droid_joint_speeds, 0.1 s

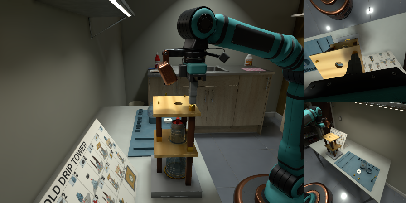R joints -33 5 73 0 103 21, 580 338 367, -1 0 -100, -21 98 0, 0. Camera 586 912 562, 20 -92 -33, -98 -21 -2

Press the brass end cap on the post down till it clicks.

[0.00, -0.01, 0.04, 0.00, -0.02, 0.00, 1.00]
